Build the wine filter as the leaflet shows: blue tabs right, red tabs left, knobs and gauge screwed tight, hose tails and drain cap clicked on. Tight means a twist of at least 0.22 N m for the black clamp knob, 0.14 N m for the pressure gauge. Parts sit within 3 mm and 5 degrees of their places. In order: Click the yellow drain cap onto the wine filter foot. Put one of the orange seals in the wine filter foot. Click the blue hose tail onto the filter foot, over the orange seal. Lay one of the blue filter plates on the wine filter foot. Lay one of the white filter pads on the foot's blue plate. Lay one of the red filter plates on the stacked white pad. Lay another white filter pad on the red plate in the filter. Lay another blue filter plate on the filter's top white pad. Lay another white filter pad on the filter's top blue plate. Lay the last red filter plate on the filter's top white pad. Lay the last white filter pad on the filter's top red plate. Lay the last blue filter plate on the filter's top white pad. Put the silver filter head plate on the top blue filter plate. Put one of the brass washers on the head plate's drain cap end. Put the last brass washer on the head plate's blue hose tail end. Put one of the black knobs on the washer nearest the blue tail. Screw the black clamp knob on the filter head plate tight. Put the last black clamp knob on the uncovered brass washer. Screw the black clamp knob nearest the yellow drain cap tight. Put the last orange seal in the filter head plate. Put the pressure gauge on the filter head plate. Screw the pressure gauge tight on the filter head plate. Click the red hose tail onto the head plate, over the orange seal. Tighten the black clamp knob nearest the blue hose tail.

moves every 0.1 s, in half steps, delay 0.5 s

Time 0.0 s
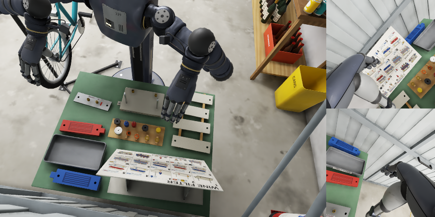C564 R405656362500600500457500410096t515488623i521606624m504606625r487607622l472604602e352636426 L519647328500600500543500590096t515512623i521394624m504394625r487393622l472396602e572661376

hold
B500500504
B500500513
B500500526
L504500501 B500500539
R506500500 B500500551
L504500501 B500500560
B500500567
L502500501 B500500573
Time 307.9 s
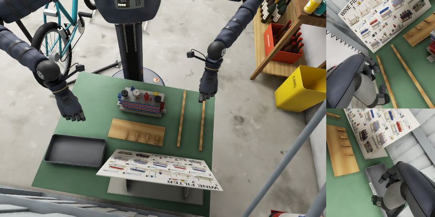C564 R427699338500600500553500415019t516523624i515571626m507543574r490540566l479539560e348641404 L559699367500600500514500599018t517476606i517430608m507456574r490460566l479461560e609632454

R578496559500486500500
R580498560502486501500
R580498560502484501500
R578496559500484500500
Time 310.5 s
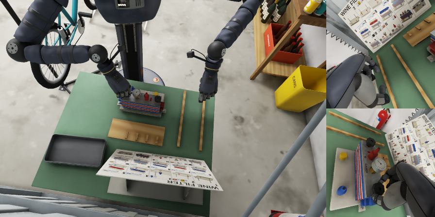C564 R470705370500600500573500432014t515526624i515567625m507544571r490540563l479539556e371662389 L559699367500600500514500599018t517476606i517430608m507456574r490460566l479461560e609632454

R496498499499536502500t513523494m500500497l500501498
R494498498500522503500t515523494m500501498r499501499
R493500499500512503500
Rt518524493r500501499l500501499
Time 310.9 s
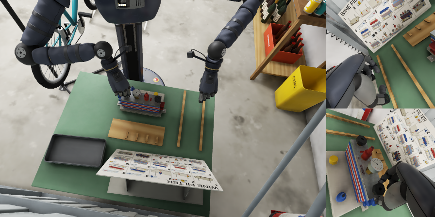C564 R471705370500600500550500413014t509526624i516566625m507544567r490540559l479540553e378670390 L559699367500600500514500599018t517476606i517430608m507456574r490460566l479461560e609632454

hold
Rt520524493r500502499
hold
R497500500500500500500
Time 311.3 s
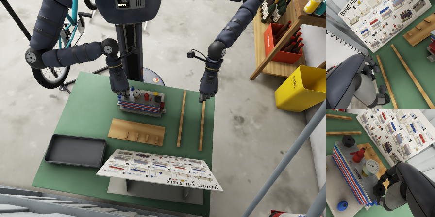C564 R471705370501600500532500405014t506526623i517565625m507544563r490541557l478541551e383673389 L559699366500600500514500599018t517476606i517430608m507456574r490460566l479461560e609632454

hold
hold
hold
R500500500500500500500
hold
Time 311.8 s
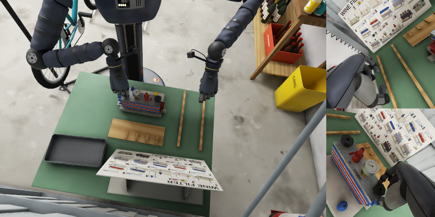C564 R471705370500600500531500405014t506526623i517565625m507545563r490543556l478542551e383673389 L559699366500600500514500599018t517476606i517430608m507456574r490460566l479461560e609632454

Ri501480493
hold
Rt516524493
R497500500500506500500t510511498i500490497
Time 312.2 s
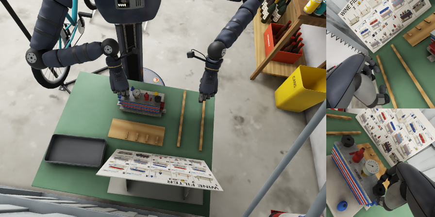C564 R471705370501600500533500406014t506526624i517565625m507545563r490543556l478542551e382673389 L559699366500600500514500599018t517476606i517430608m507456574r490460566l479461560e609632454

R494498500502508501500t501500500i501500500
R493498499500508503500t501498500i501502500
Rt501497500i500502500
Rt501496500i500503500
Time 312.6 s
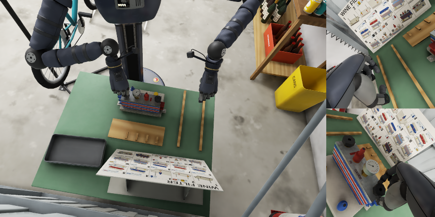C564 R471705370501600500534500406014t506526623i516565625m507545563r490543556l478542551e382673389 L559699367500600500514500599018t517476606i517430608m507456574r490460566l479461560e609632454

Rt503492500i499508500m500499503r500498502l500499502
Rt505494501i498509500m500499507r500499504l500499503
Rt506496501i498505500m500498507r500498507l501498506
Rt505499501m499500506l500499504
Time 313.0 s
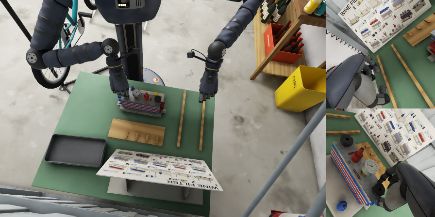C564 R470705370500600500530500405018t506523623i517569626m507545563r490543556l478542551e383673389 L559699367500600500514500599018t517476606i517430608m507456574r490460566l479461560e609632454

Rm499500504r500500504
R497494500t502501500m500501503r500500502l500500502
R496486499r500500502
R488474490500498500500m500500501
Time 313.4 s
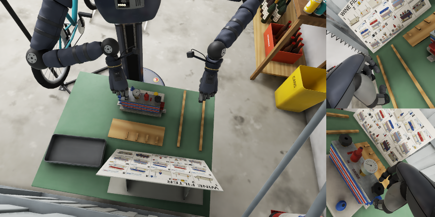C564 R470705370500600500530500405029t511516624i515577626m507543569r490541560l478541554e383673389 L559699367500600500514500599018t517476606i517430608m507456574r490460566l479461560e609632454

R471466478500494500500r500500502l501500501
R450472463500492500500r500499501
R432486450500488500500l500500501
R422494441501486498500l500499501
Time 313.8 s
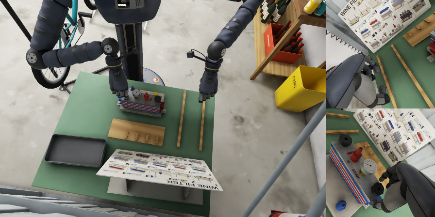C564 R470704370500600500530500405028t515517625i515577626m506544573r490541564l478540558e383673389 L559699367500600500514500599018t517476606i517430608m507456574r490460566l479461560e609632454

R414500437501486498500
R414502437500486500500e421430540
R417502437498486499500e433432538
R420502437498486499500
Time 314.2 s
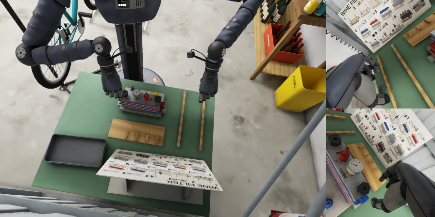C564 R460698362499600500536500407028t515517625i515577626m506543574r490540566l479540559e372665391 L559699367500600500514500599018t517476606i517430608m507456574r490460566l479461560e609632454

R420504440500486500500
R434502451500488500500
R455502467498492499500
R476500482
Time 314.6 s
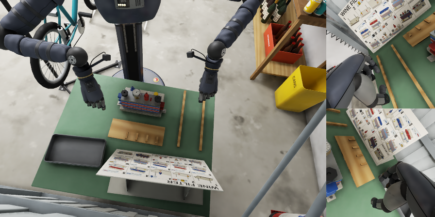C564 R444698351500600500544500410028t515517624i515577626m506543574r490540566l478539559e358654397 L559699367500600500514500599018t517476606i517430608m507456574r490460566l479461560e609632454

hold
R498500499
hold
hold
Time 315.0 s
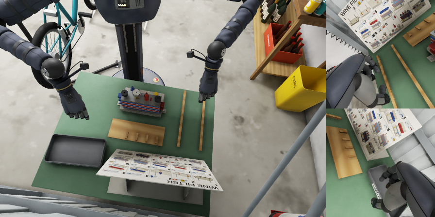C564 R429699339500600500553500415028t515517624i515577626m506543574r490540566l478539559e349644403 L559699367500600500514500599018t517476606i517430608m507456574r490460566l479461560e609632454

hold
hold
R502500501
hold
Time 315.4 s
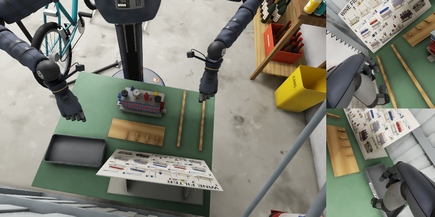C564 R427699338500600500553499415028t515517624i515577626m506543574r490540566l478539559e348642405 L559699367500600500514500599018t517476606i517430608m507456574r490460566l479461560e609632454

hold
hold
hold
hold
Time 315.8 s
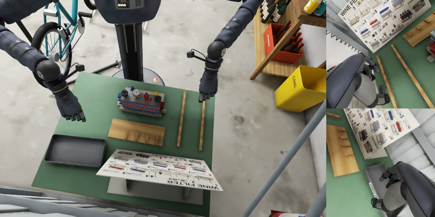C564 R427699338500600500553499415028t515517624i515577626m506543574r490540566l478539559e348642405 L559699367500600500514500599018t517476606i517430608m507456574r490460566l479461560e609632454

hold
hold
hold
hold
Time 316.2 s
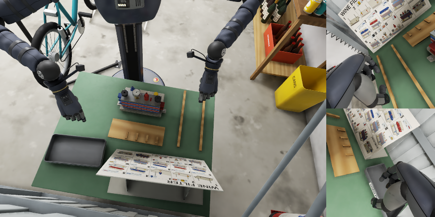C564 R427699338500600500553500415028t515517624i515577626m506543574r490540566l478539559e348642405 L559699367500600500514500599018t517476606i517430608m507456574r490460566l479461560e609632454

done
